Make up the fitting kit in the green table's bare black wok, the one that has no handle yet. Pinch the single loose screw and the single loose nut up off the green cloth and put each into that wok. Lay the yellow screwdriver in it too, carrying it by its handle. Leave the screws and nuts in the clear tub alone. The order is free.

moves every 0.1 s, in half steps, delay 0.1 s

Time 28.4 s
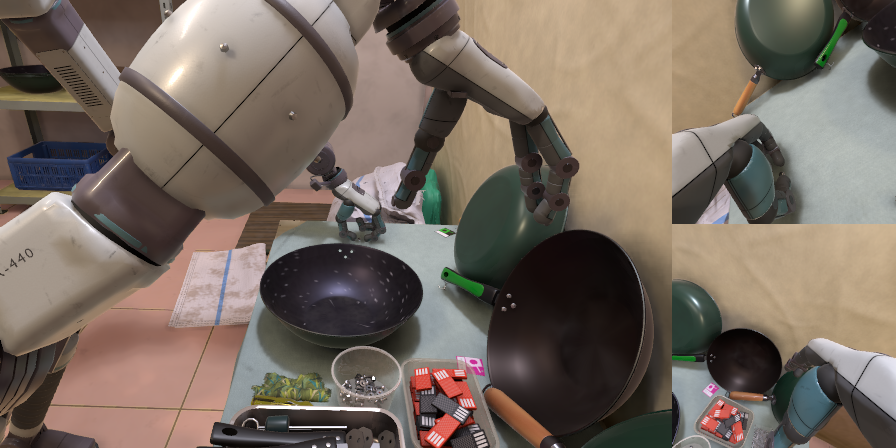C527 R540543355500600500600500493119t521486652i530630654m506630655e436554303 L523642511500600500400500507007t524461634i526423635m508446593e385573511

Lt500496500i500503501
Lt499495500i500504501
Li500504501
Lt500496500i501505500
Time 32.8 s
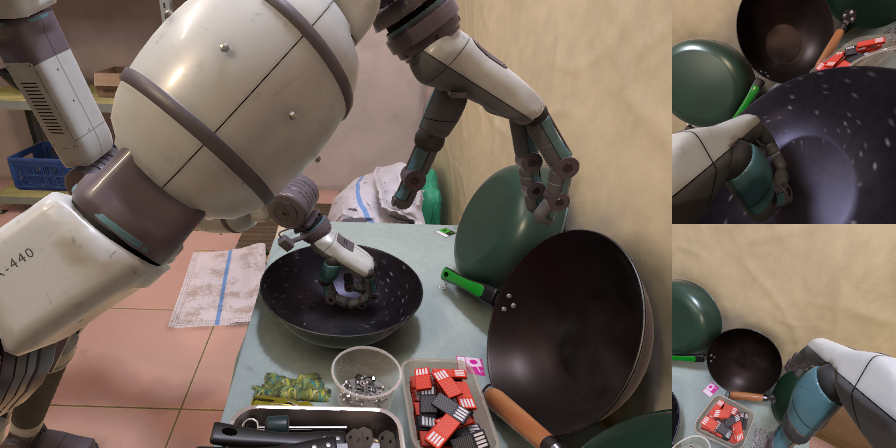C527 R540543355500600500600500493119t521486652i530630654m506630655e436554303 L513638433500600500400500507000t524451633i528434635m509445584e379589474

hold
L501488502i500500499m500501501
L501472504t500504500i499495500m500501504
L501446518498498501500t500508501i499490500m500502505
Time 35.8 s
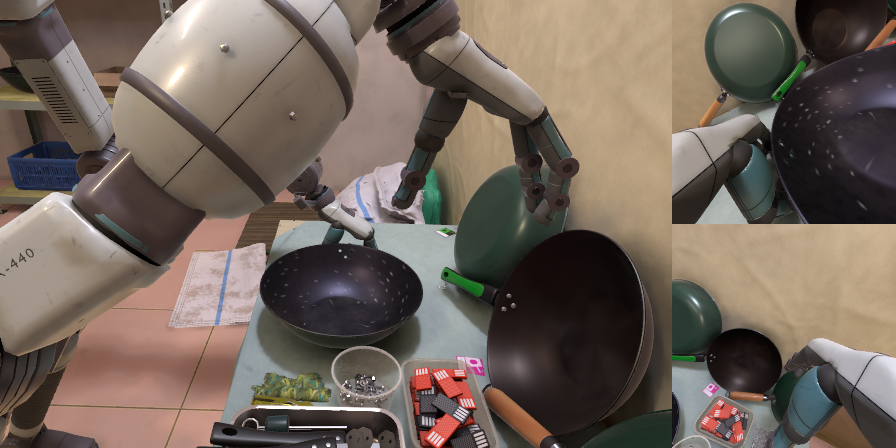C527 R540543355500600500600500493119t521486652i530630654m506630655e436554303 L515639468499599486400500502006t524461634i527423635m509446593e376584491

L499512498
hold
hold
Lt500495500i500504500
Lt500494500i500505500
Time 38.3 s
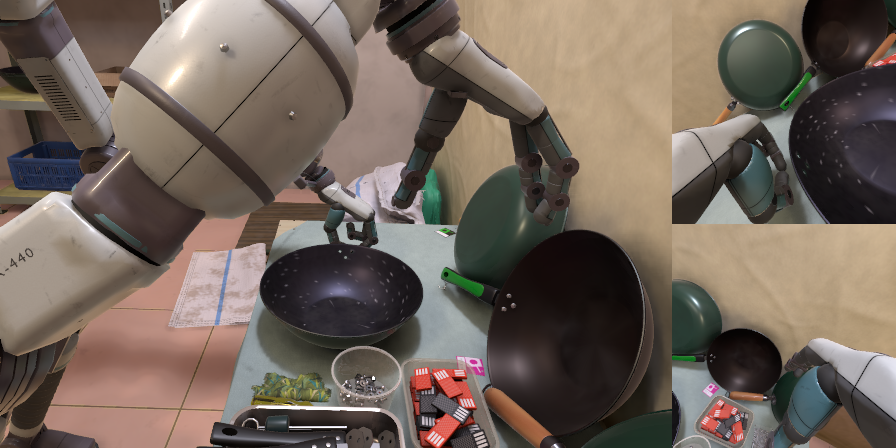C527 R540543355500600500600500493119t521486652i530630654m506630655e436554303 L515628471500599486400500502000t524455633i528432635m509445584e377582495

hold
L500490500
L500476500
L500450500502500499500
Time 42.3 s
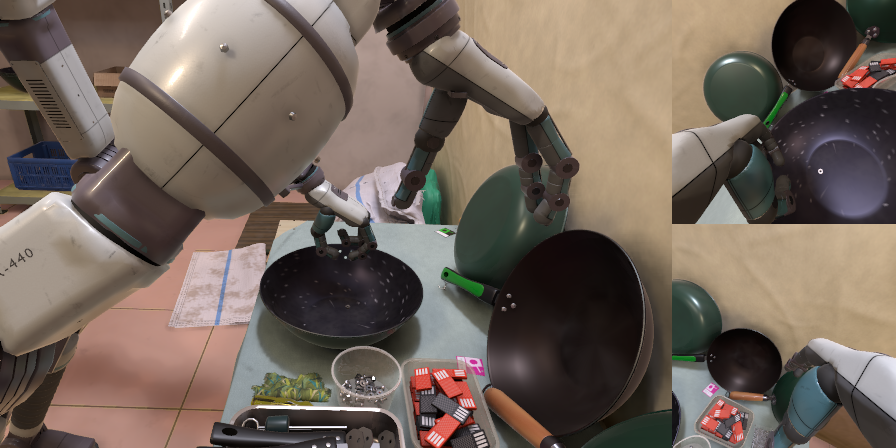C527 R540543355500600500600500493119t521486652i530630654m506630655e436554303 L509616448500600500400500502007t524462633i527422636m509445592e377586484

L479472594
L476498597
L475520595
L480542589
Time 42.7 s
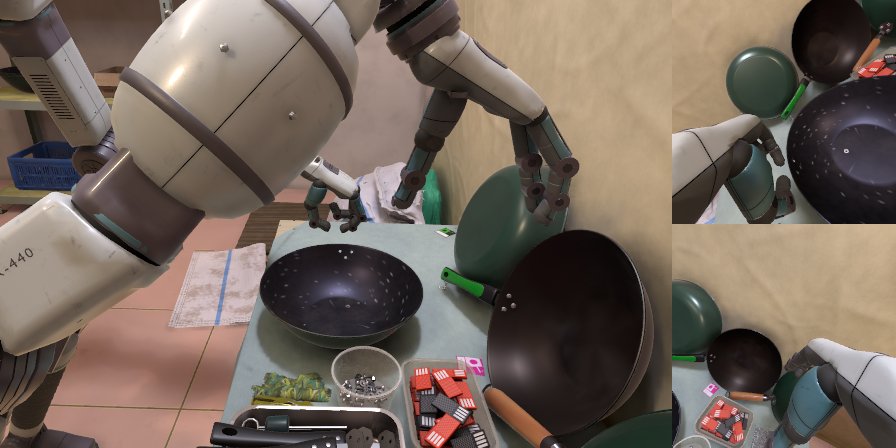C527 R540543355500600500600500493119t521486652i530630654m506630655e436554303 L504612467500600500400500502007t524462633i527422636m509445592e372582497

L482558580
L483564570
L485560556
L490546538
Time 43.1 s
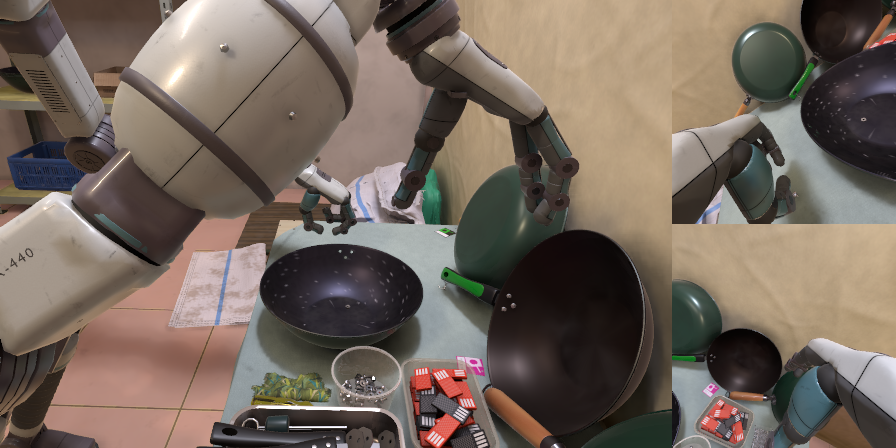C527 R540543355500600500600500493119t521486652i530630654m506630655e436554303 L501624484499600499400499502007t524462633i527422636m509445592e364578505

L494530521
L496514507
L499504502
hold
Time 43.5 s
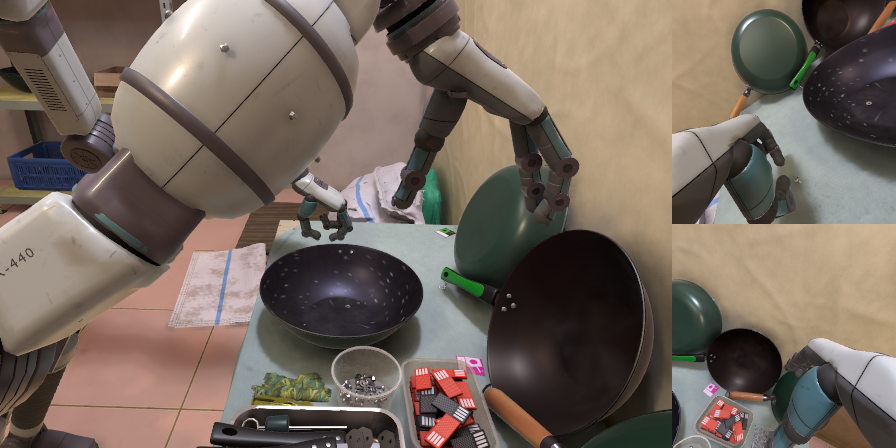C527 R540543355500600500600500493119t521486652i530630654m506630655e436554303 L500629488500600500400500502007t524462633i527422636m509445592e361577507

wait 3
L501508496
L500518494
L500526492
L498530494
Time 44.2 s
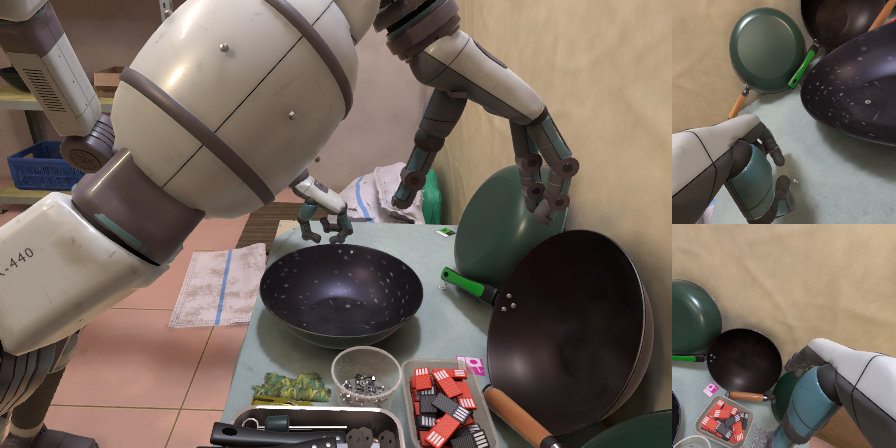C527 R540543355500600500600500493119t521486652i530630654m506630655e436554303 L500632487500600500400500502007t524462633i527422636m509445592e361578506

L499530496
L499526498
L500522500
L500516500
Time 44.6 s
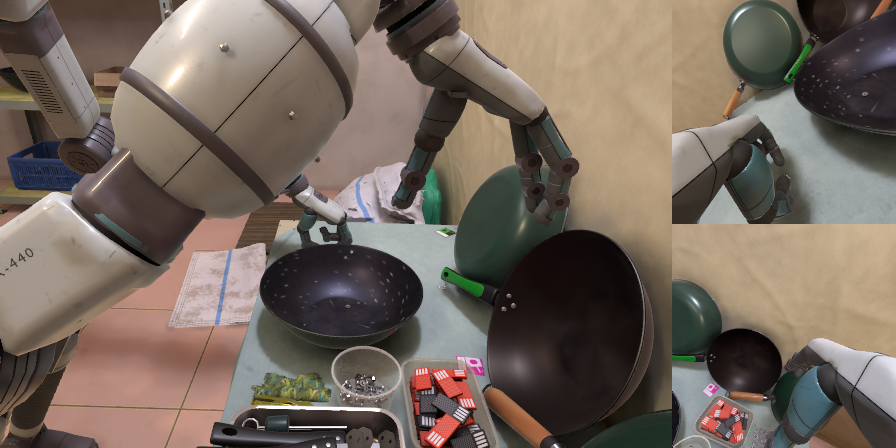C527 R540543355500600500600500493119t521486652i530630654m506630655e436554303 L500638486500600500400500502007t524462633i527422636m509445592e361579504

L500508500
hold
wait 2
Lt500496500i500504500
Lt500495500i500505500
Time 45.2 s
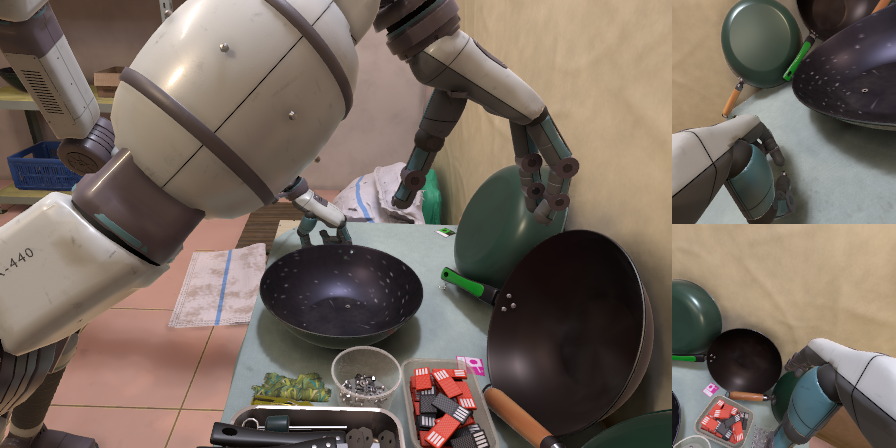C527 R540543355500600500600500493119t521486652i530630654m506630655e436554303 L500639486500600500400500502007t524462633i527422636m509445592e361579503

Li500505500
Lt500497500i501505500
Lt500497500i501505500
Lt500497500i501505500
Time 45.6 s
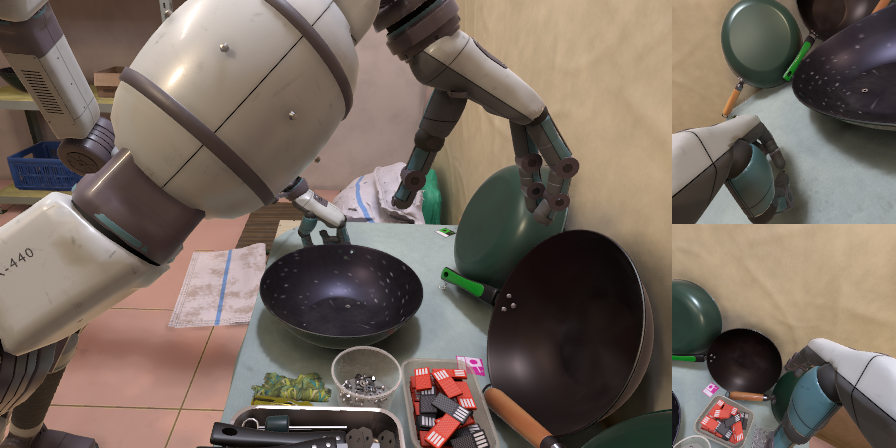C527 R540543355500600500600500493119t521486652i530630654m506630655e436554303 L500639486500600500400500502000t524457633i527428636m509445592e361579503

Lt500496500i500505500
Lt500499500
L500502500t500499499i500502499
Lt501497497i501503497m500500496
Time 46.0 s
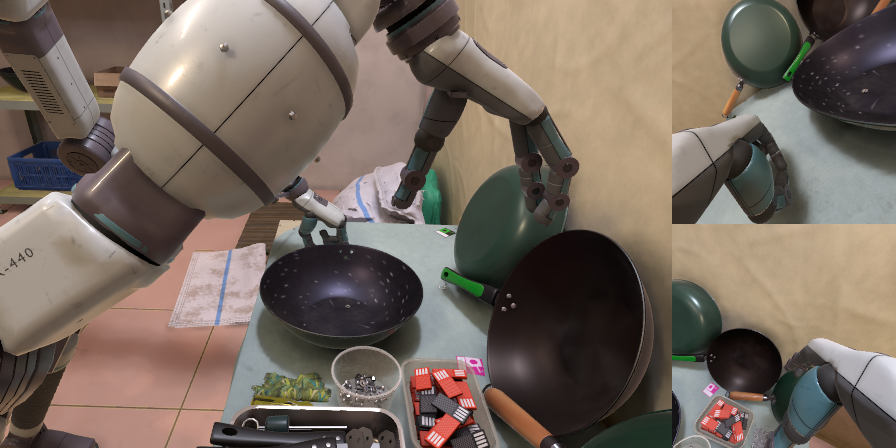C527 R540543355500600500600500493119t521486652i530630654m506630655e436554303 L500639486500600500400500502000t524454634i527433636m509445592e361579503

L499500498t501497498
L500492500t501495498i501504498m500500496
L500484500t500496499m500500496
L500480500
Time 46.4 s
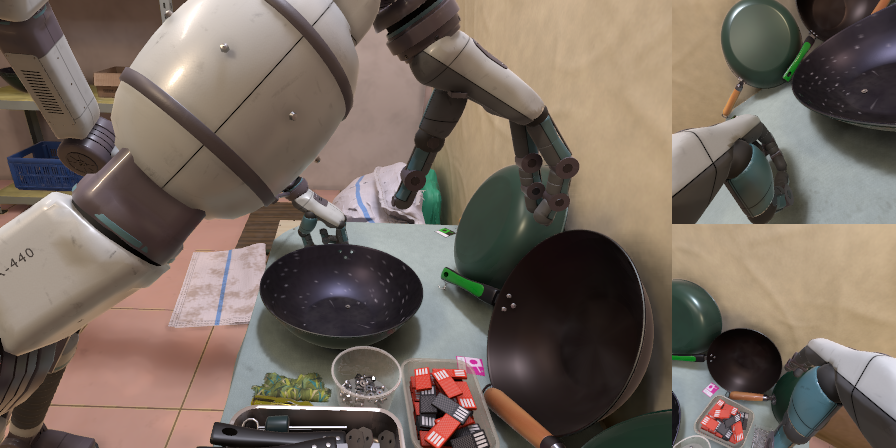C527 R540543355500600500600500493119t521486652i530630654m506630655e436554303 L500638486500600500400500502000t524454633i528433635m509445588e361579504

L500476500m500500496
L500468500
L500464500m500500496
L502466501
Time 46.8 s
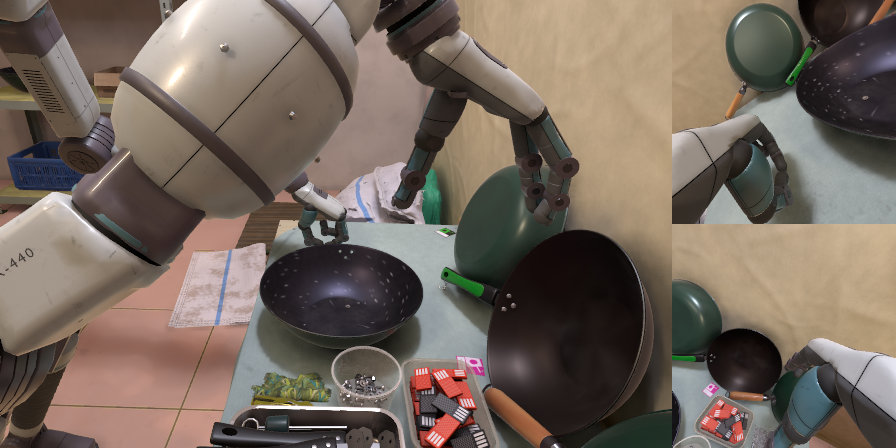C527 R540543355500600500600500493119t521486652i530630654m506630655e436554303 L499633486500600500400500502000t524454633i528433636m509445584e360578505

L501478502
hold
hold
hold
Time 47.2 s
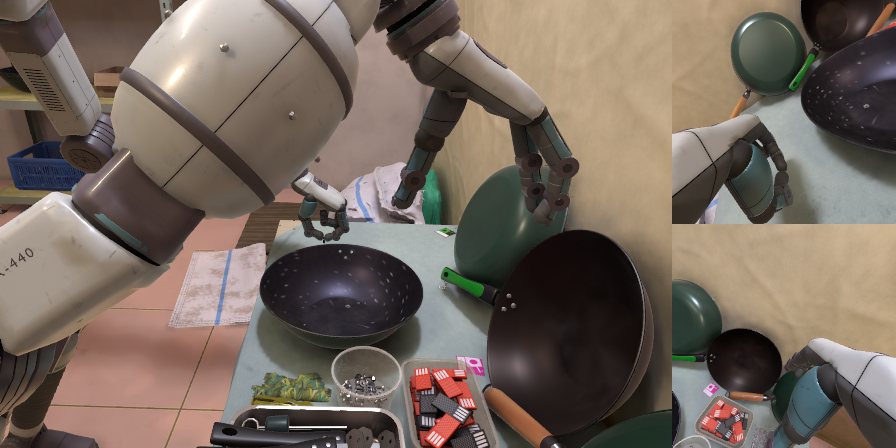C527 R540543355500600500600500493119t521486652i530630654m506630655e436554303 L499628486500600500400500502000t524454633i528433636m509445581e361577506

L503490495
L504476486
L506456471
L507440454
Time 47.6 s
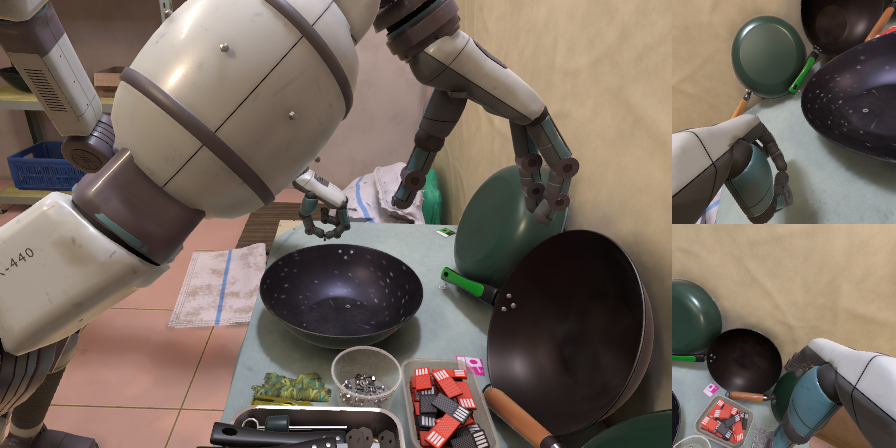C527 R540543355500600500600500493119t521486652i530630654m506630655e436554303 L500625484500600500400500502000t524454633i528433636m509445581e362578506

L511438436
L514444421
L515460410
L518474403
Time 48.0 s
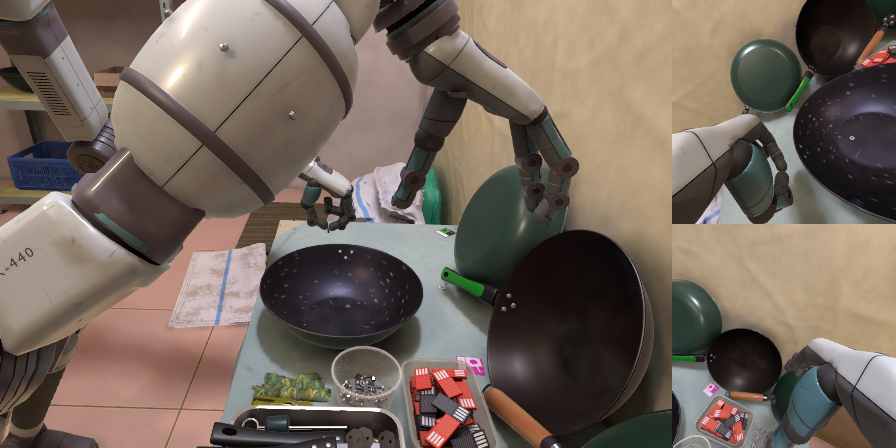C527 R540543355500600500600500493119t521486652i530630654m506630655e436554303 L502612470500600500400500502000t524454633i528433636m509445581e367580502

L517490401
L518502399
L517518401
L516532404
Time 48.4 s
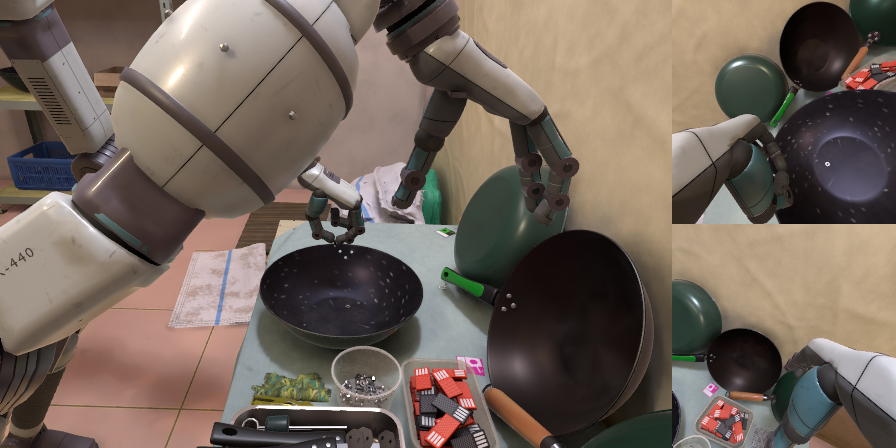C527 R540543355500600500600500493119t521486652i530630654m506630655e436554303 L506611449500600500400500502000t524454633i528433636m509445581e375585490

L514546411
L513558417
L512568428
L511572436e504510455
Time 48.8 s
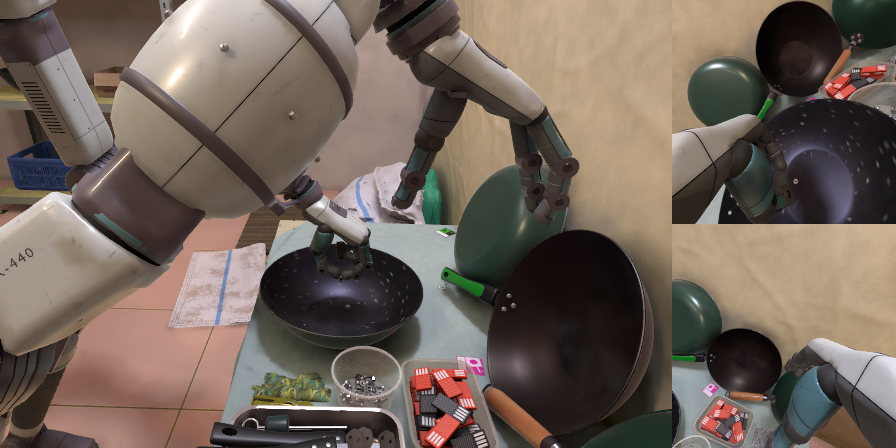C527 R540543355500600500600500493119t521486652i530630654m506630655e436554303 L509624428499600500400499502000t524454633i528433636m509445581e379589473

L508566450e512500490
L505552461e515496508
L503538480e508498506
L502526491499500498500t501497499i500502499e499500498
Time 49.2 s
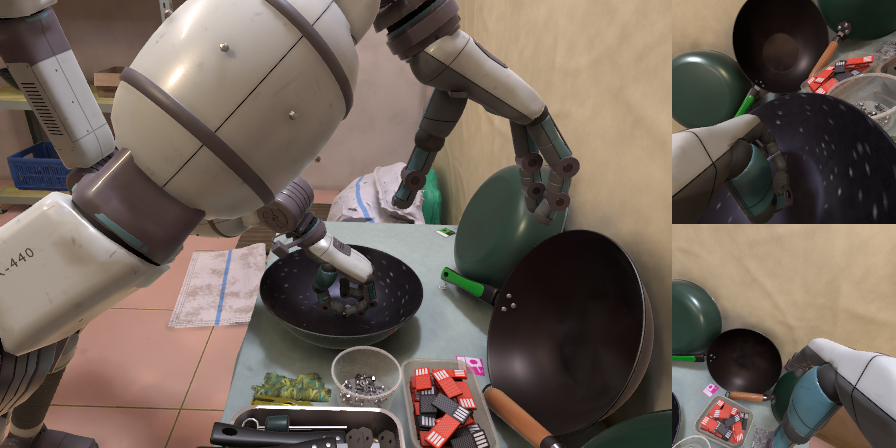C527 R540543355500600500600500493119t521486652i530630654m506630655e436554303 L511635420499600500400499502000t524454633i528433636m509445581e382589471

L499514498t500499500i500501500e498500499
L500506500t500501500i500499500
hold
Lt500502500i500499500
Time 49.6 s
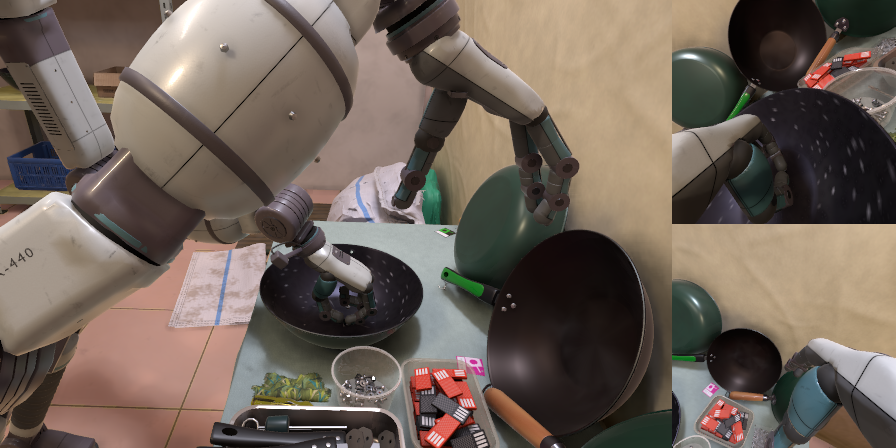C527 R540543355500600500600500493119t521486652i530630654m506630655e436554303 L511637419500600500400500502000t524455634i528433636m509445581e381589471

Lt500502500i500497500m500500501
Lt500505500i499493500m500501506
Lt501507500i499491500m500500508
Lt501505500i499493500m500500508
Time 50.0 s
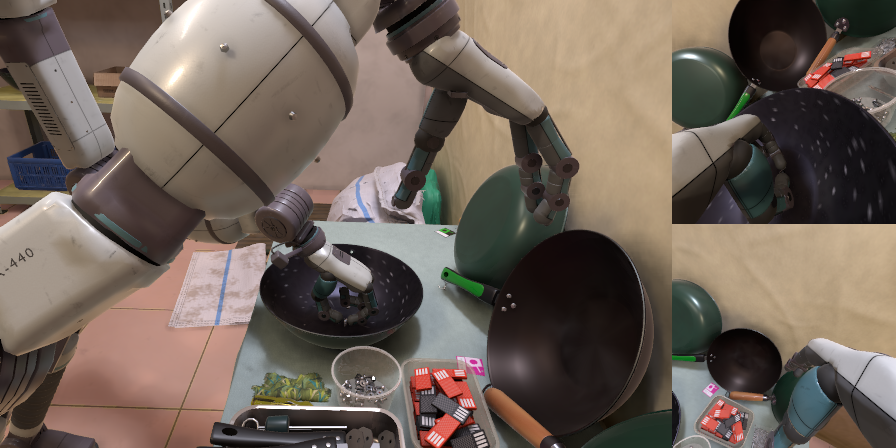C527 R540543355500600500600500493119t521486652i530630654m506630655e436554303 L511637419500600500400500502001t524458634i527428636m509446585e381589471

Lt500502500m500500506
hold
hold
hold
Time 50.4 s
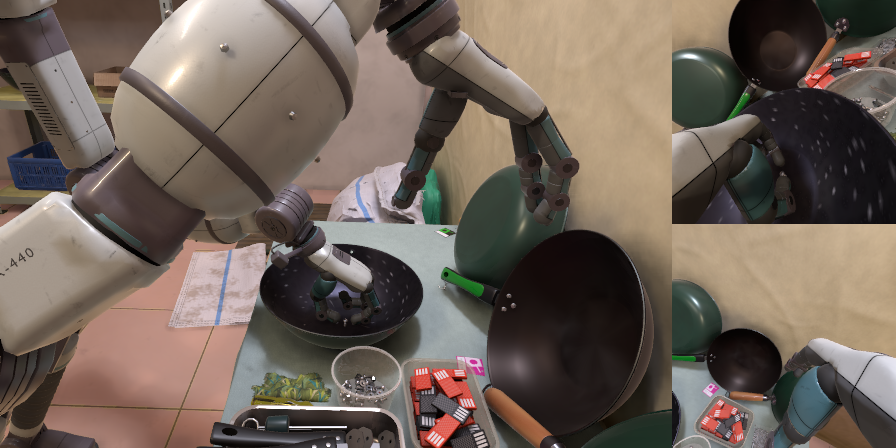C527 R540543355500600500600500493119t521486652i530630654m506630655e436554303 L511637420500600500400500502007t524462634i527422636m509446592e381589471

hold
R492508502498494501500t500503501i500497501m500497500 L500488500t500502500i499497500
R481516508499488502500t500506501i500493501m500493500 L500470500t500506500i499494499
R467530514497480505500t500510501i500490501m500490500 L500442500t500509500i498491499
R455540517495472506500t500511501i500490500m500489500 L501418502t501510500i499490499
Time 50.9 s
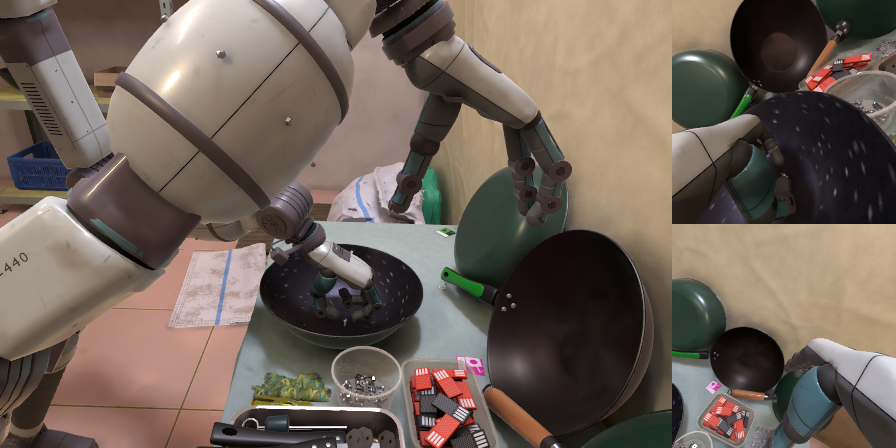C527 R538545356500600499600500497117t521489653i530626655m506627654e435554303 L511635419500600500400500502010t524464633i526420635m509446592e382589471

R449548519495466506500t500510500i500491500m500489500 L500402506t500510502i498489502
R447546520496466507500t500510500i500490500m500489500 L496398516t497511509i498492507
R447548520496466507500t500510500i500490500m500489500 L494402535t496511514i497493512e522490531
R448548521496466507500t500511500i500490500m500489500 L492410557t498509515i498489517e516486547
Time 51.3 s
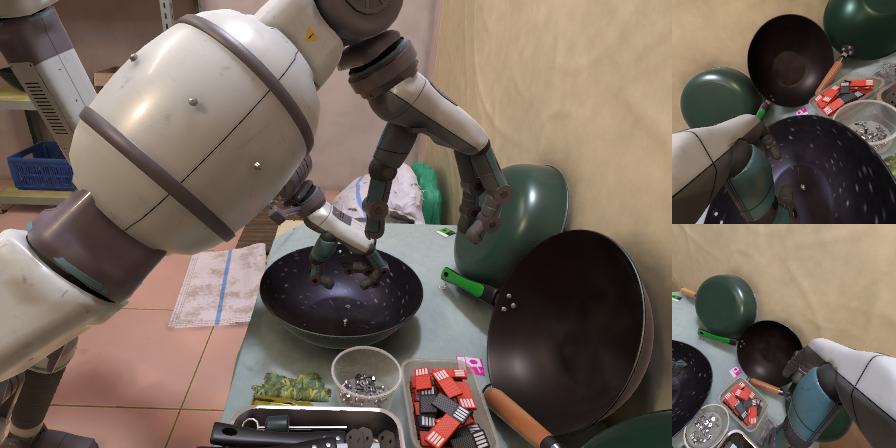C527 R528554360496600495598505520090t522503653i530613655m506613654e428558298 L510615421501600500400501502030t523477637i524406638m509446592e384588473

R448548521496466507500t500511500i500490500m500489500 L487428577t502511511i498490512
R448546521496466507500t500509500i500489500m500489500 L483446590501502502500t502510506i500494505
R446548522496466507500t500509500i500489500m500489500 L481464599t502508502i500494501
R448546521496466507500t500509500i500489500m500489500 L480474604501502502500
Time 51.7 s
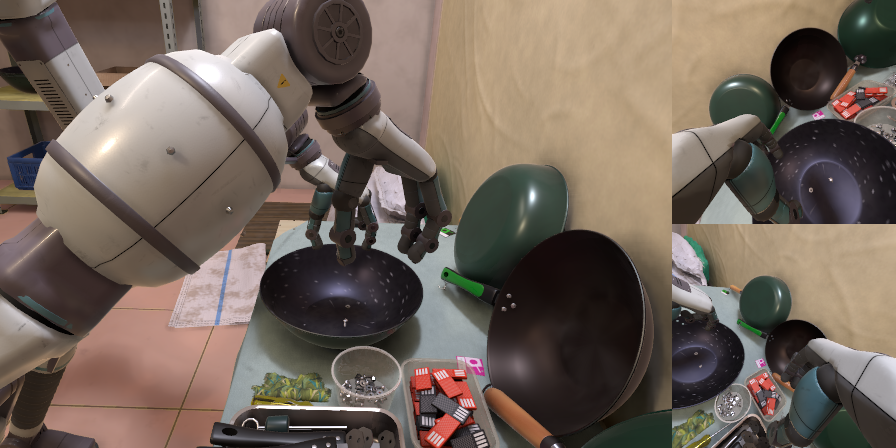C527 R517564364493599489589511544063t521516654i530599655m506599655e421562294 L508599436501600500400501503050t523491653i521394654m509446592e385585485

R448548521496466507500t500509500i500489500m500489500 L479480606t501502500
R448548521496466507500t500509500i500489500m500489500 L481478606500502500500t498501500
R448548521496466507500t500510500i500489500m500489500 L480480604500502500500
R447546520496466507500t500511500i500493500m500495500 L480480604500502500500
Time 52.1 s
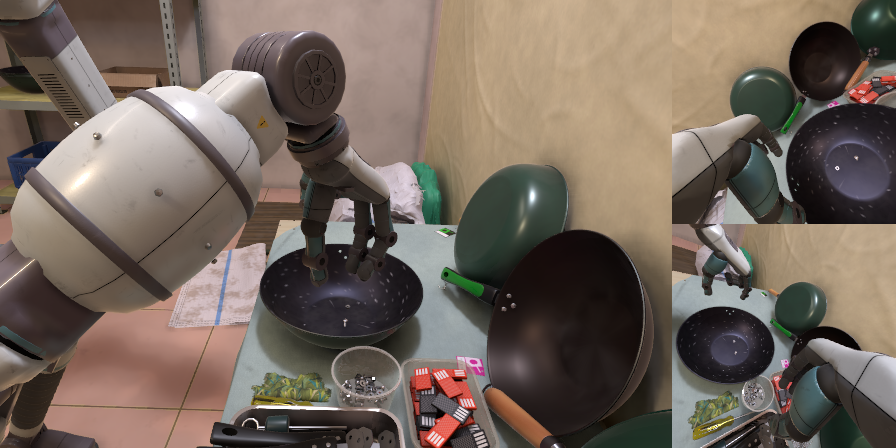C527 R505575369492598484575516565039t521526654i530585655m506585655e415563291 L503594458500600500400500504056t523495653i521390654m509446592e378580500

R447546520496468507500t500510500i500495500m500495500 L479480606500502500500
R446548522496470507500t500506498i500493498m500497499 L480480604
R448548521498472507500t500500499i500498500m500499500 L481480599501502502500
R450548521498472507500t500501500m500499500 L482482589
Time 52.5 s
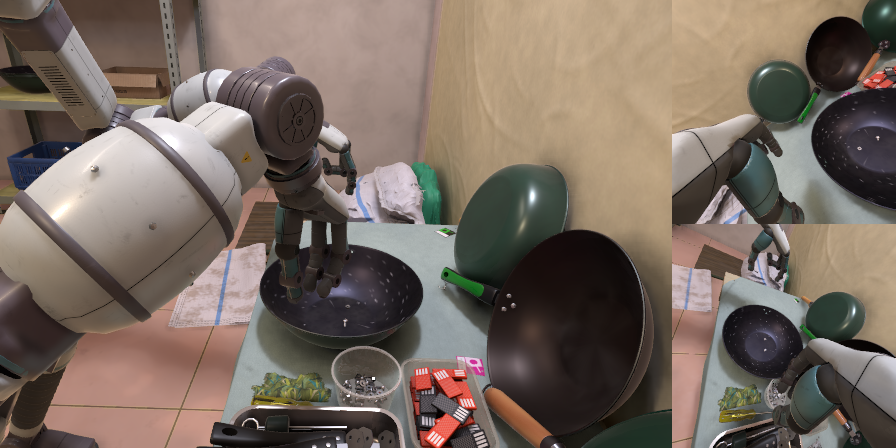C527 R494585373492597478556522580019t522538653i530577655m506577654e411565288 L499590480501600500400501506057t521495653i521390655m509446592e369573514

R453552518495472506500t500506499i500497499m500498499 L488488566
R457552517495470506500t500499501i500501500m500499500 L491494542
R468548513496468507500t500500501 L497496518
R479544508496466507500 L499498504
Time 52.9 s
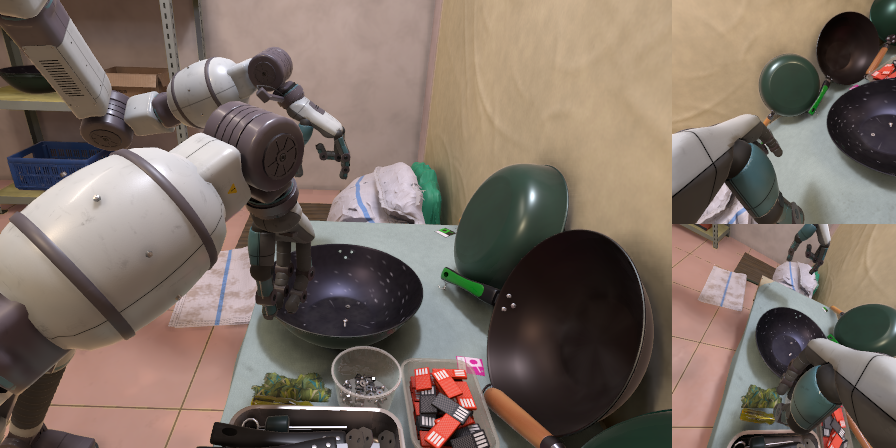C527 R484596377494596474537527589014t522541652i530574654m506576654e407566288 L496587495500600500400500506057t521495653i521390654m509446592e365567522

R491550505496470507500t500501500i500501500
R497558503497478505500
R499550502499488502500 L500500500500502500500
R499534498
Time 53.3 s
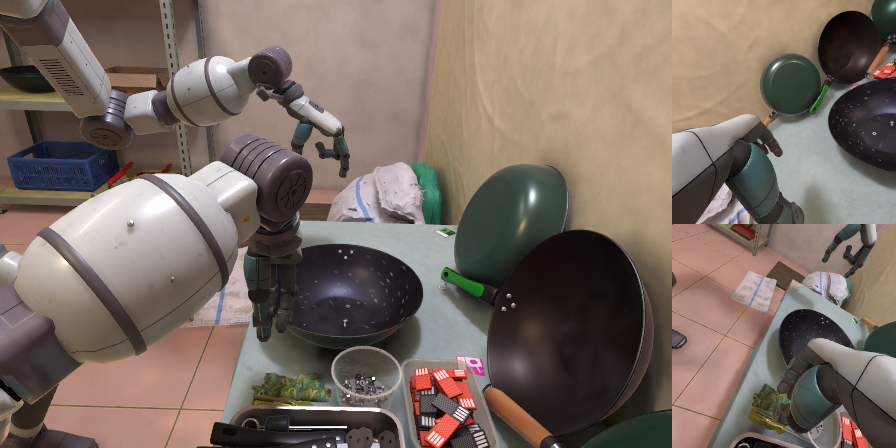C527 R481606378495595469515531594017t522539653i530577655m506576654e409566289 L496587496500600500400500506057t521495653i521390654m509446592e365567522

R499516498
hold
hold
hold
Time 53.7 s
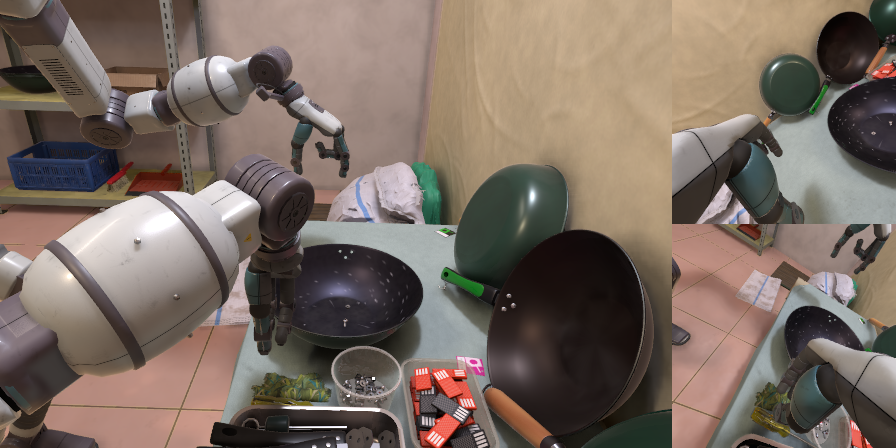C527 R481611378496595469514531594017t522540653i530577654m506576654e408567289 L496587496500600500400500507057t521495653i521390654m509446592e364567522

R499512496
R500526492500498500500
R498546486
R497562482
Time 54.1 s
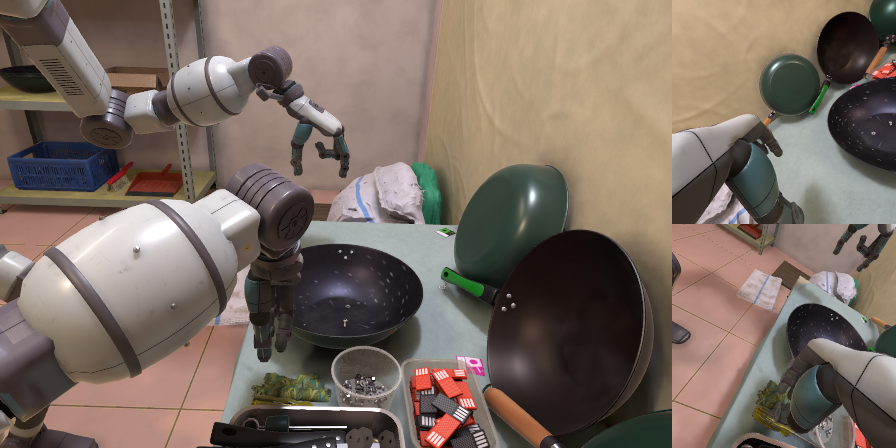C527 R481615377496595469513531594017t522540653i530577654m506576654e407567289 L496587496500600500400500507057t521495653i521390654m509446592e364567522

R494570479
R494564481
R496548487
R498536492
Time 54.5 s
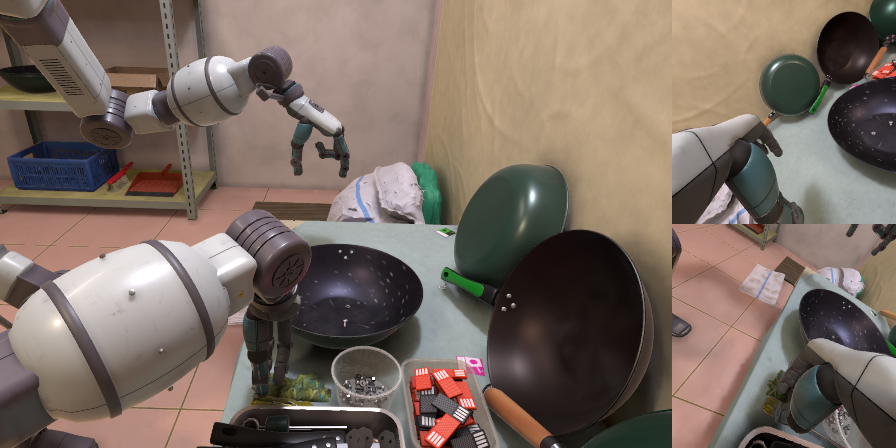C527 R480629372495595469513531594017t522540653i530577654m506576654e402569287 L496587496500600500400500507057t521495653i521390654m509446592e364567522

R498526494
R498522494
hold
R500508500
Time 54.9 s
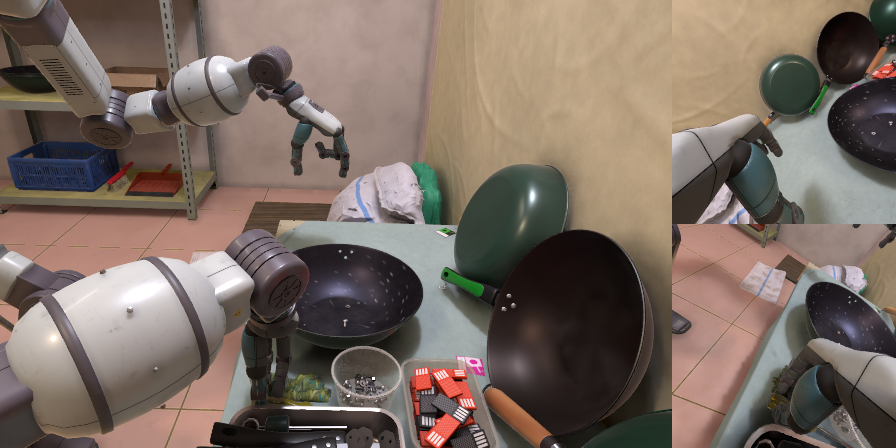C527 R479633371496595469513531594019t522537654i530577654m506576654e400570287 L496586496500600500400500507057t521495653i521390654m509446592e364567522

hold
Rt500504499
R500506500
Rt500505499
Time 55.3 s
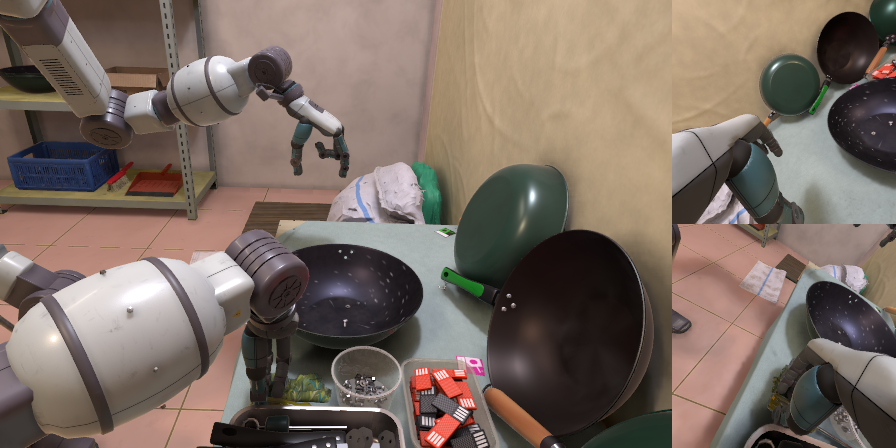C527 R479634371496595469513531594020t522536654i530577654m506576654e400570287 L496587496500600500400500507057t521495653i521390654m509446592e364567522

R500504500t500504499
R500502500t500502500i500497500m500496500
Rt500501500i500495500m500495500
Rm500495500
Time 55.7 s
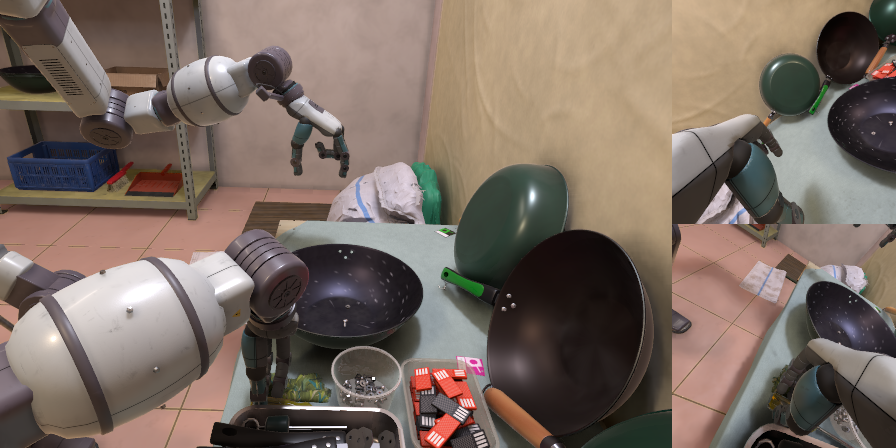C527 R479633371496595469513531594018t522536653i530575655m506575655e400570287 L496587496500600500400500507057t521495653i521390654m509446592e364567522

Ri500495500m500501500
Rt500506499i500498499m500499499
Rt500510498i500496499m500497499
R494502502
R486502502
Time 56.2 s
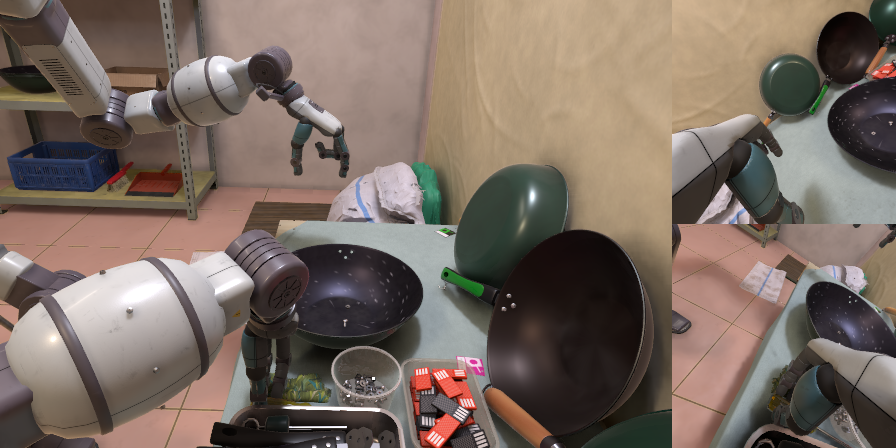C527 R479633371496595469513531594017t522536654i530572655m506573654e400570287 L496587496500600500400500507057t521495653i521390654m509446592e364567522

R474504503
R464504504t501509498
R457504504
R456504505
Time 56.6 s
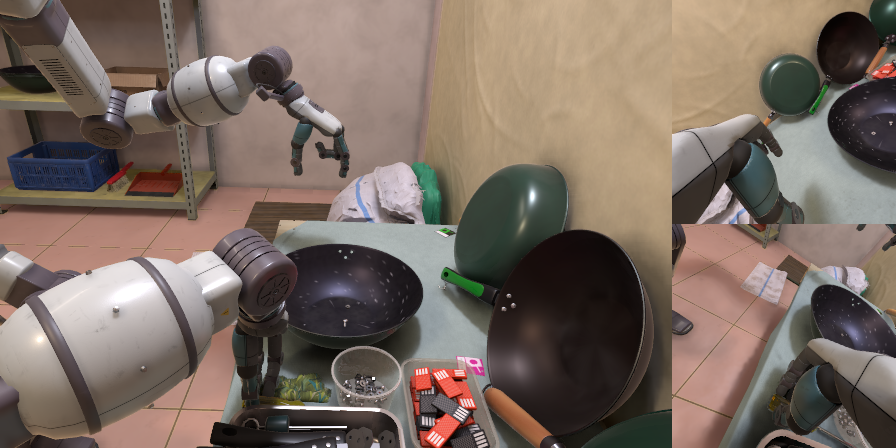C527 R475633372496595469513531594016t521536654i530572655m506573655e397570286 L496587496500600500400500507057t521495653i521390655m509446592e364567522

R460504505
R468504505
R480504502
hold
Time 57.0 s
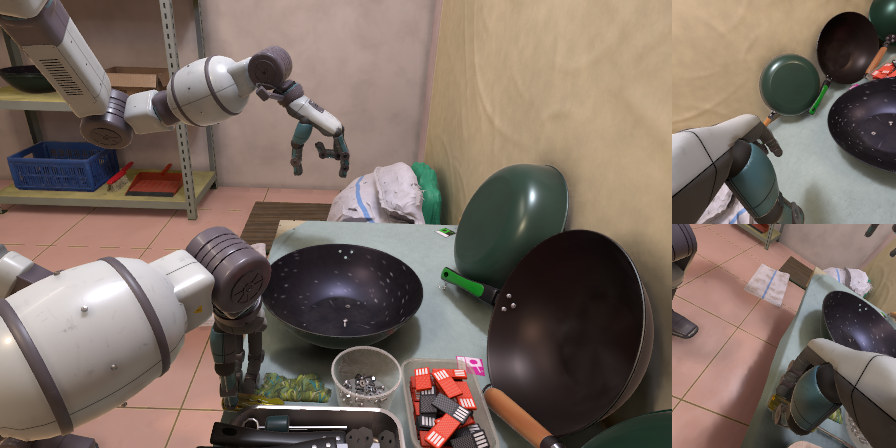C527 R467633373496595469513531594016t521536654i530572655m506573655e392571284 L496587496500600500400500507057t521495653i521390654m509446592e364567522

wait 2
R498502501t500504499i500498499m500498499
R498500501t500499500i500501500m500501500
hold
Ri500501500m500501500
R501502496506498500500t500499500i500501500m500501500
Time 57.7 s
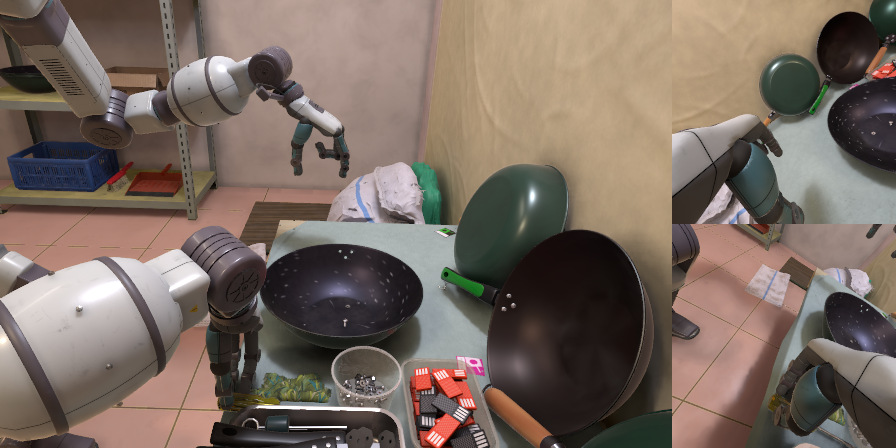C527 R466633373496595469513531594018t521535654i530573655m506574655e392571284 L496587496500600500400500507057t521495653i521390654m509446592e364567522

R504500493514498498500t500498500i500502500m500502500
R509500487522500498500t500495500i500506500m500506500
R511500486528500496500t501492500i500511500m500510500
R511504486526500497500t501492500i500512500m500511500
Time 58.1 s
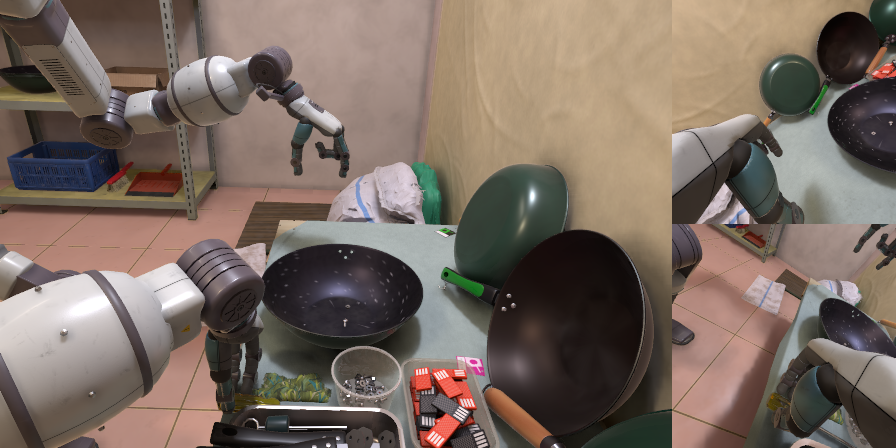C527 R468633372497598481512520597026t521531654i530577655m506578655e389570281 L496587496500600500400500507057t521495653i521390654m509446592e364567522

R507506488520500498500t501496500
R506510492512502499500t500501500
R503512497i500501500
R500510500
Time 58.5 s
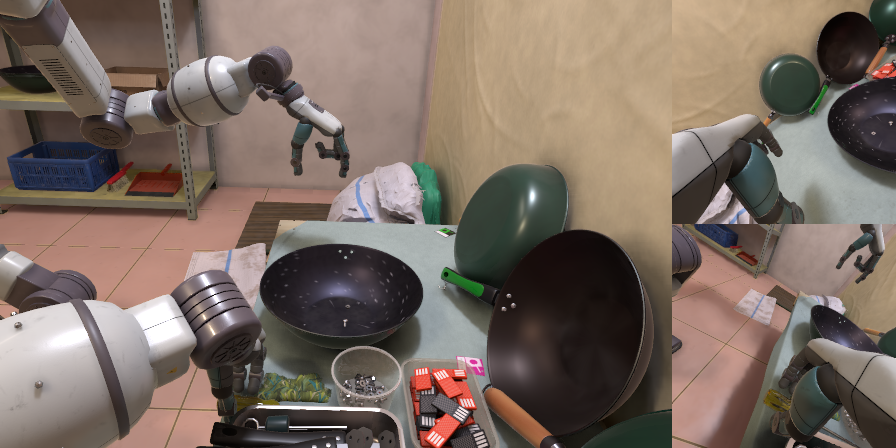C527 R469635370499600493513507599040t521527654i530587655m506587655e384569277 L496587496500600500400500507057t521495653i521390654m509446592e364567522

hold
hold
Rt500504500i500497500m500498500
R500500500t500507500i500494500m500494500
Rt500507500i500494500
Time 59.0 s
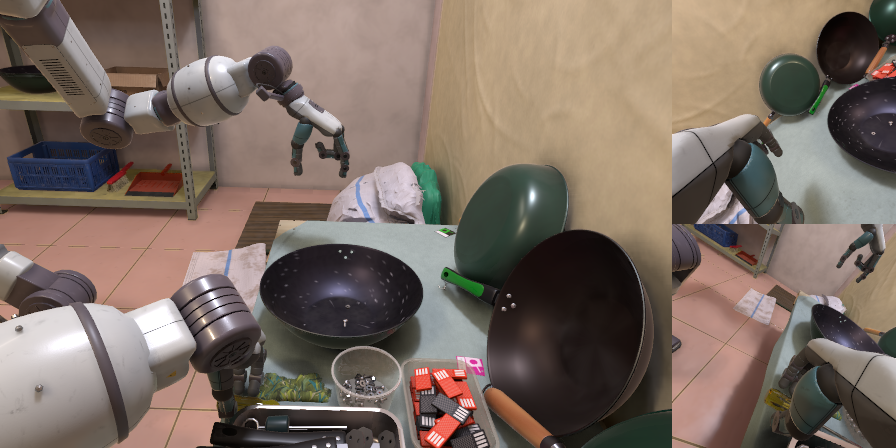C527 R469636370499600493513507599038t521529654i530587655m506587655e384569277 L496587496500600500400500507057t521495653i521390654m509446592e364567522

Rt500506500i500494500m500494500
Rt500506500i500494500m500494500
Rt500501500i500499500m500494500
Rt500504499i500497499m500498499
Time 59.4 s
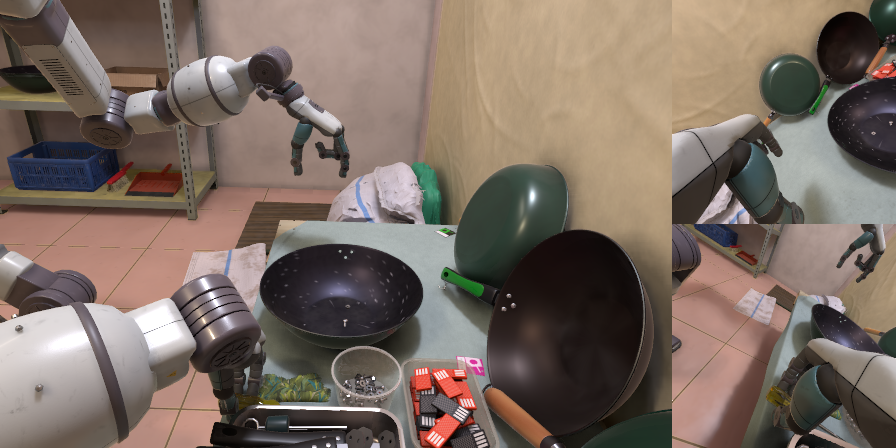C527 R469636370499600493513507599025t522535654i530580655m506580655e384569277 L496587496500600500400500507057t521495653i521390655m509446592e364567522

Rt500512497i500492498m500496498
Rt501519495i500487497m500494498
Rt502523493i499485496m501492497
R500498500
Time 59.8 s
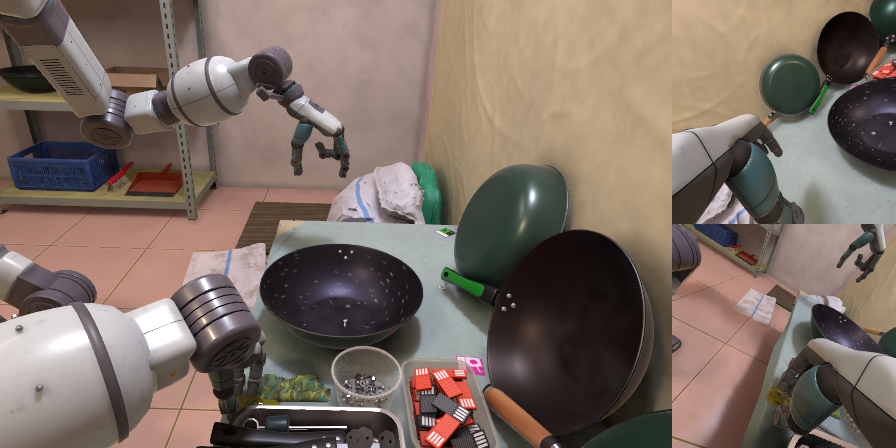C527 R469636370499600493513507599022t521536654i530579655m505578655e384569277 L496587496500600500400500507057t521495653i521390655m509446592e364567522

R500492500
R498484501
R490472501
R484460503
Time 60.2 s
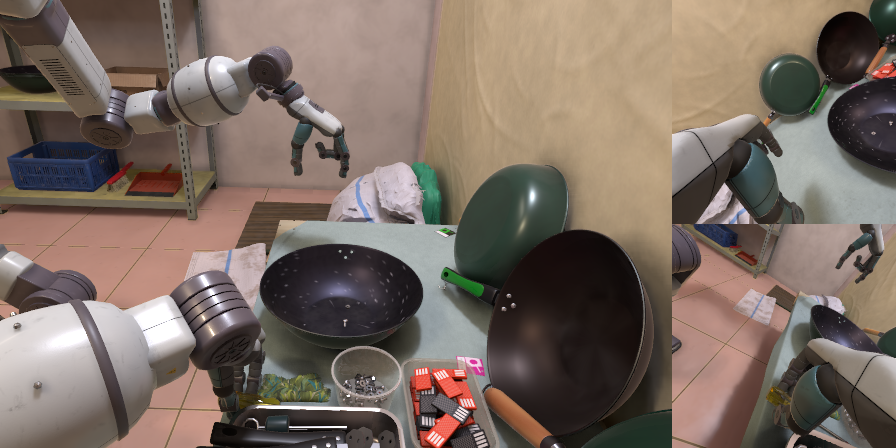C527 R469634370499600493513507599021t521537654i529579655m506578655e384569276 L496587496500600500400500507057t521495653i521390654m509446592e364567522

R486448502 L500500500
R492444502
R498454501
R500472500
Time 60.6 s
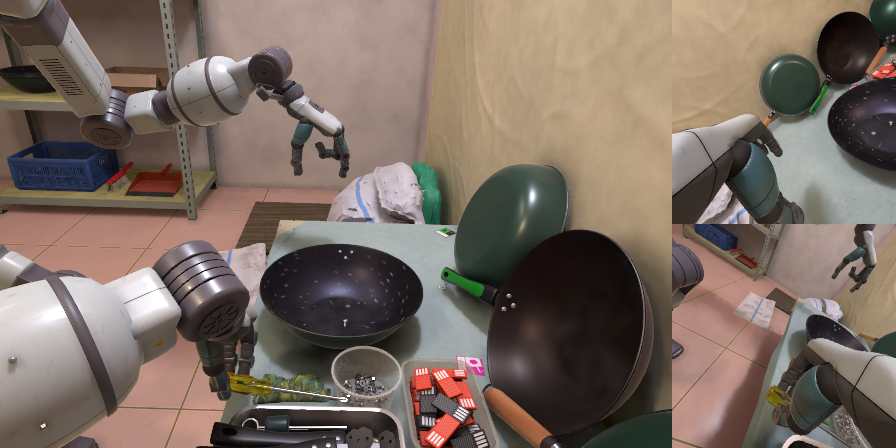C527 R466624371499600493513507599021t521537654i529579655m506578655e384567274 L496587496500600500400500507057t521495653i521390654m509446592e364567522

R500488500
hold
hold
R504490507
